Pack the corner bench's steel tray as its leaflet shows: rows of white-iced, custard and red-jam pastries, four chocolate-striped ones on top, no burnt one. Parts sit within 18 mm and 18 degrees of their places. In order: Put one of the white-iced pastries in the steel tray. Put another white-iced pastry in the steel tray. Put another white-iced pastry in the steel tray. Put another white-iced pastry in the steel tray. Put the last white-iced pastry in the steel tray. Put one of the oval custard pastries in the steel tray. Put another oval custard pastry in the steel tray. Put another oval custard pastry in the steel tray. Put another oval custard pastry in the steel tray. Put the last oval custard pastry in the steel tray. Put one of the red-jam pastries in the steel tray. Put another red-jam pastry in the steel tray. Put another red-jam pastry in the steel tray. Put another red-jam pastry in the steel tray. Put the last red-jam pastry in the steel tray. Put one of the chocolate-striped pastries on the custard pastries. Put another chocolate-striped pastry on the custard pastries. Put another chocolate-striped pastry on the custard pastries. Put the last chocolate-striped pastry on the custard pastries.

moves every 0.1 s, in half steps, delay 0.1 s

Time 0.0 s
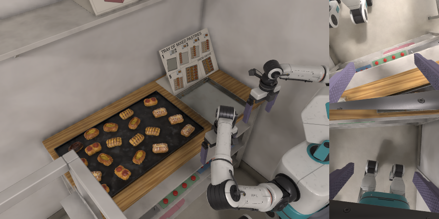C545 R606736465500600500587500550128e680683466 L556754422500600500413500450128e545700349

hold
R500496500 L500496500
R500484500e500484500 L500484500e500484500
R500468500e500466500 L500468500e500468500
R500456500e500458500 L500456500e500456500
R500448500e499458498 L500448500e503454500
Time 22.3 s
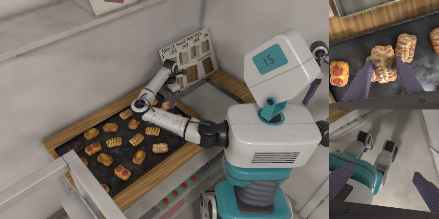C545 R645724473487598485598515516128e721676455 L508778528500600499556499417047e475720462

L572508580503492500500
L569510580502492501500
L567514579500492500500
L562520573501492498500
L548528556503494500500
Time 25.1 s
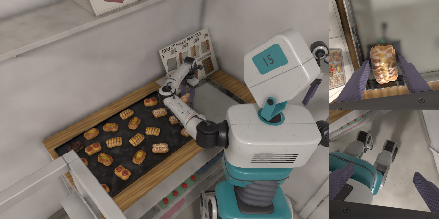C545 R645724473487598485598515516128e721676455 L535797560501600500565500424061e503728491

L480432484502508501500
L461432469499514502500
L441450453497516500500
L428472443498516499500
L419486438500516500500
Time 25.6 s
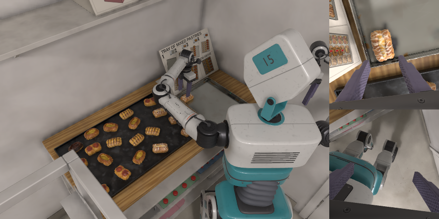C545 R645724473487598485598515516128e721676455 L527781554500600501558501419061e495721486

L419494438499516502500
L420500436497516500500
L422504438497516500500
L424512442497516500500
L430522447497516500500
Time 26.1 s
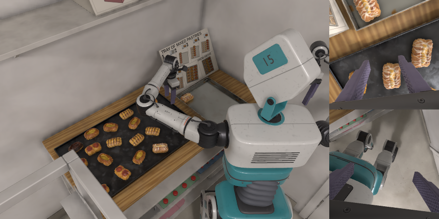C545 R645724473487598485598516516128e721676455 L505779537500600501545501411061e478721467

L450532460500512500500
L470536476500508500500
L487524490
hold
L500500500
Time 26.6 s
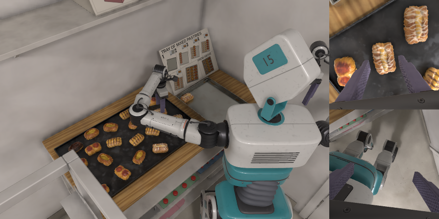C545 R645724473487598485598515516128e721676455 L493787527500600500536500407061e472723455

hold
L499504502
L498526503
L498548503500498500500
L499548502
L500534500500498500500
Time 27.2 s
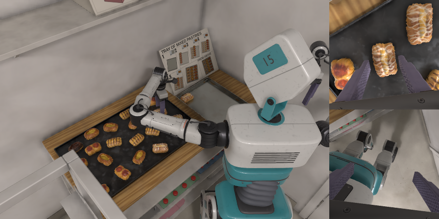C545 R645724473487598485598515516128e721676455 L493792528500600500537500407061e472724456

L500518500
L500506500
hold
hold
L500500500500500500485
hold
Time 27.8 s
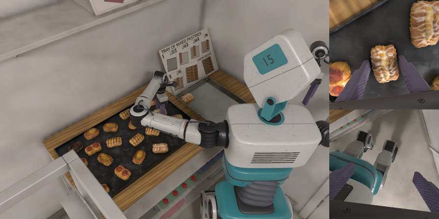C545 R645724473487598485598515516128e721676455 L493797528500600500538500407061e472726456

hold
hold
hold
hold
hold
hold
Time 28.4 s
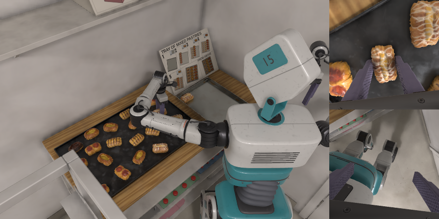C545 R645724473487598485598515516128e721676455 L493797528500600500538500407048e472726456

L500482500
L500464500
L506442502500498500500e501480506
L516432505500494500500e504476514
L543440516500490500500
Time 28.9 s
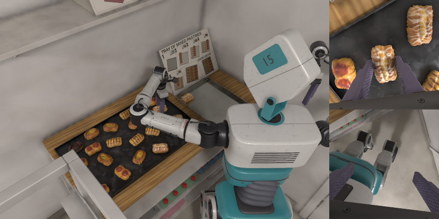C545 R645724473487598485598515516128e721676455 L494788528500600500539500408047e472723456

L571456526500486500500
L588472531500486500500
L592484532500486500500
L593494534498484499500
L592498535498484499500
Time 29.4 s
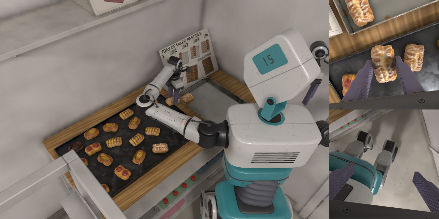C545 R645724473487598485598515516128e721676455 L514779536499600500550500413047e479721468

L592502535501486498500
L592508535503486500500
L588516531501486498500
L580524528500488500500
L555532521500490500500
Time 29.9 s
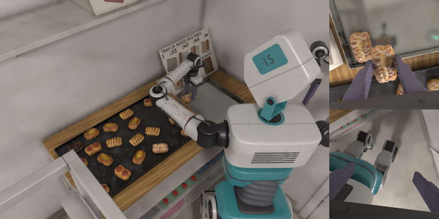C545 R645724473487598485598515516128e721676455 L539781545500600500562500421047e493722484

L531536512501492498500
L513524506
hold
hold
L500500500
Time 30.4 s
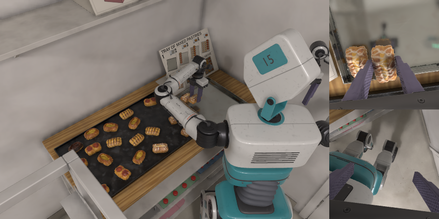C545 R645724473487598485598515516128e721676455 L545787547500600500565500424047e499725488

L500504500
L497524500500498500500
L495544503
L498546503
L500538503
L500520500
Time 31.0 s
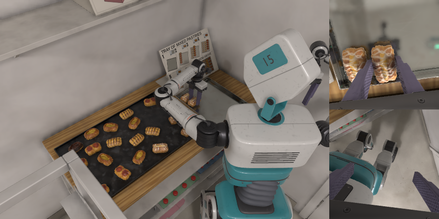C545 R645724473487598485598515516128e721676455 L545794548500600500566500425047e499728488

hold
hold
hold
L500500500500500500515
hold
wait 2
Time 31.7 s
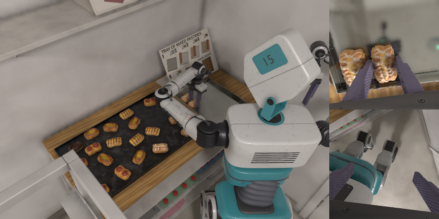C545 R645724473487598485598515516128e721676455 L545797548500600500566500425047e499729488

hold
hold
L500484500
L500456500e497476500
L489436488502506501500e485466493
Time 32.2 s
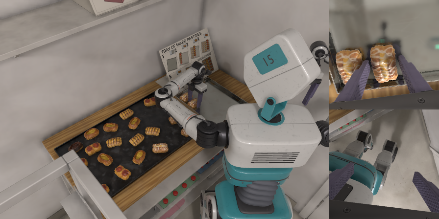C545 R645724473487598485598515516128e721676455 L545796548500600500566500425062e499729488

L472432468500514503500e468466479
L454446445499520502500
L440466431498522499500
L433484424498520499500
L431496420497520500500
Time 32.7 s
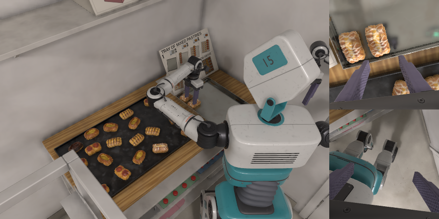C545 R645724473487598485598515516128e721677455 L536781537500600501555501417062e488722480

L433504421499520502500
L436512423499520502500
L447522438497518500500
L464534459498514499500
L480530477498510499500
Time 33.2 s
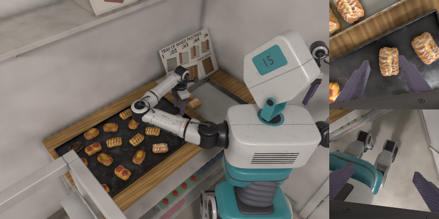C545 R645724473487598485598515516128e721677455 L519783517499600501539501408062e473722458

L490516490
hold
hold
hold
L502526501499502502500
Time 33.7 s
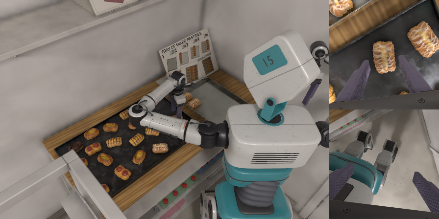C545 R645724473487598485598515516128e721677455 L516787514500600500535500406062e471723454

L503548502499506502500
L502550501
L502534501
L501518498
hold
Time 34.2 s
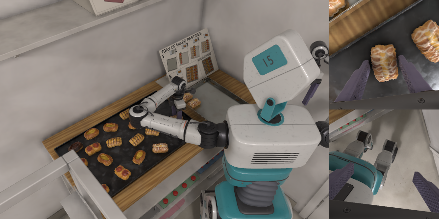C545 R645724473487598485598515516128e721677455 L516796514499600500533500406062e472726455

L500500500
hold
L500500500500500500484
L500500500
hold
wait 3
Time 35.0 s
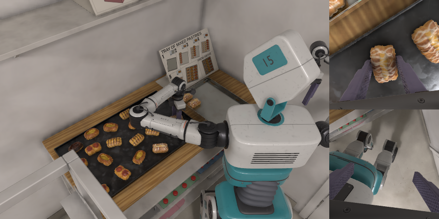C545 R645724473487598485598515516128e721677455 L516797514499600500533500406051e472726455

hold
hold
L500484500
L500464500
L505444504500496500500e502480507
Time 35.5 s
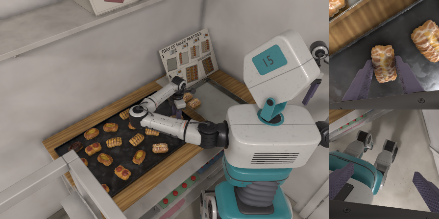C545 R645724473487598485598515516128e721677455 L516794514499600500533500406047e472726455

L514436508498492499500
L539444521498486499500
L565462534500482500500
L580478544500480500500
L588490544500480500500
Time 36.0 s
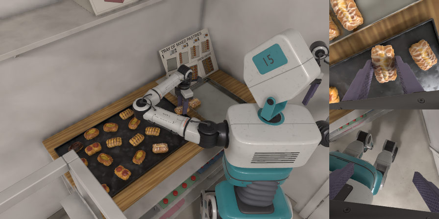C545 R645724473487598485598515516128e721676455 L527781520500600500543500410047e475722463

L588498544500480500500
L585502545501480498500
L580510544501480498500e559496560
L574516539501480498500
L554526528503484500500
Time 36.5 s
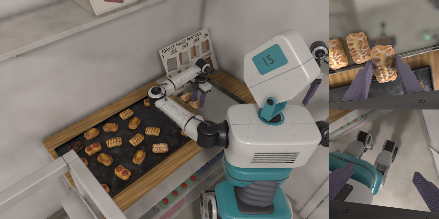C545 R645724473487598485598515516128e721676455 L550782532500600499560499420047e491722483

L532532518503490500500
L512522507500494500500
L503508502
hold
hold
L500522500501500498500
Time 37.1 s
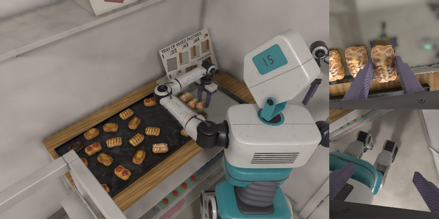C545 R645724473487598485598515516128e721676455 L556787535500600499566499425047e498724488

L500544500503500500500
L498548499
L500536500
L500522500
hold
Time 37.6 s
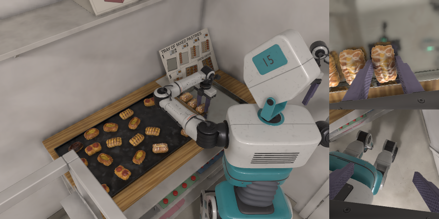C545 R645724473487598485598515516128e721676455 L556796535500600500566500425047e498728487

hold
hold
L498500499500500500515
hold
hold
hold
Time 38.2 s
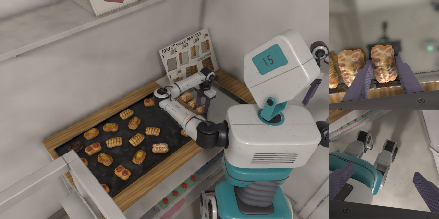C545 R645724473487598485598515516128e721676455 L556797535500600501566500425053e498729487

hold
hold
L500482500
L500452500
L492432484498496499500
L475430454498492499500
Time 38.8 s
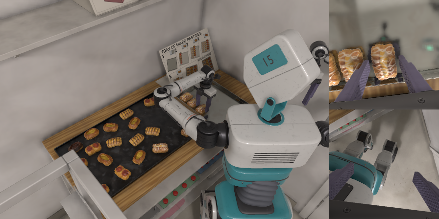C545 R645724473487598485598515516128e721676455 L556792535500600501566500425062e497727487

L458444431500492500500
L449466413500490500500
L445486405497490500500
L444496404497490500500
L444506404497490500500
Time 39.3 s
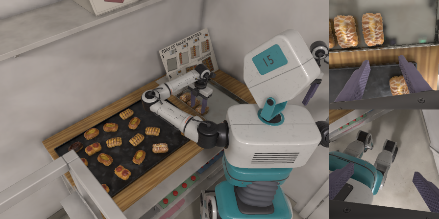C545 R645724473487598485598515516128e721677455 L545779516501600501572500430062e483722474

L445514405497490500500
L456524421497492500500
L470536445497494500500
L484534469497496500500
L494518488
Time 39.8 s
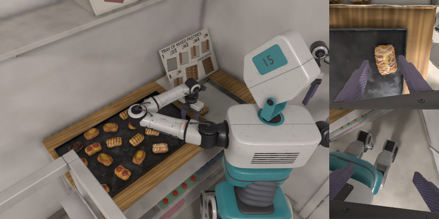C545 R645724473487598485598516516128e721677455 L532784495501600501577500436062e470723452

hold
hold
L502526501499500502500
L503550502
L502550501e503504505
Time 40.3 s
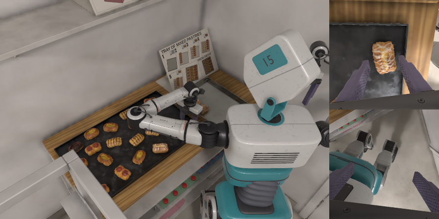C545 R645724473487598485598515516128e721676455 L532789493500600500578500437062e470724451

L500536500e502500501
L499518502e500504497
hold
hold
hold
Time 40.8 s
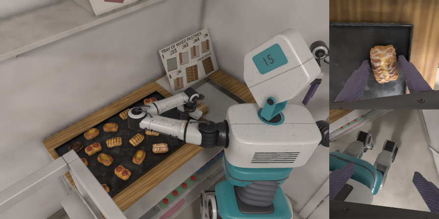C545 R645724473487598485598515516128e721676455 L532797494500600499578500437062e470725451

L500498500500498500484
hold
L500500500
hold
hold
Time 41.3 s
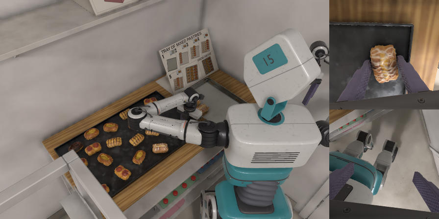C545 R645724473487598485598515516128e721676455 L532797494500600500578500438053e470725451

hold
hold
hold
hold
L500484500
L502464501
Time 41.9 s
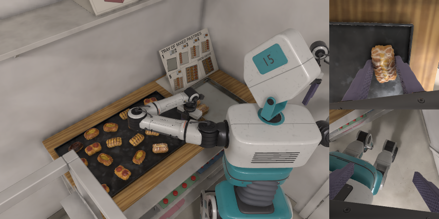C545 R645724473487598485598515516128e721676455 L532797494500600499578500438047e470725451

L505444504502502501500
L513436510502504501500
L538444530500508500500
L561462549498510499500
L572478560499510502500e552492598
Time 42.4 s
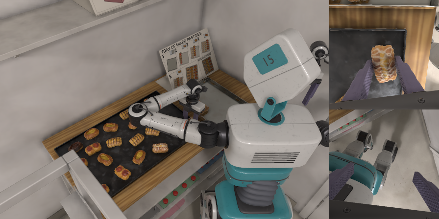C545 R645724473487598485598515516128e721676455 L536783497500600500576500435047e472723457

Re500508500 L575490563500508500500e560494591
L575496563500510500500
L575504560501510498500
L572512557501510498500
L564518554501508498500
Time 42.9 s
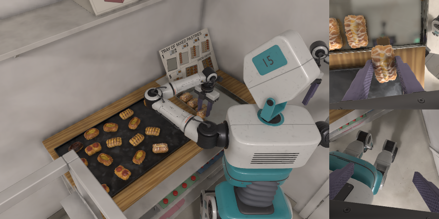C545 R645724473487598485598515516128e721677455 L556780513499600499570500428047e489722481

L547528540503506500500
L528534525503506500500
L513524510
L503510502
hold
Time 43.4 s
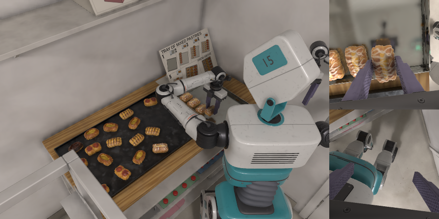C545 R645724473487598485598515516128e721677455 L567787522499600500566500424047e500725490

hold
L498522503
L496542505
L496546502
L499536502501498498500
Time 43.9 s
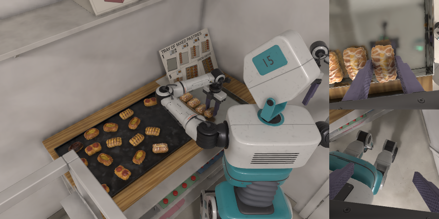C545 R645724473487598485598515516128e721677455 L567792523500600500565500424047e500727489

L501522498
hold
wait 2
L500500500500500500515
hold
hold
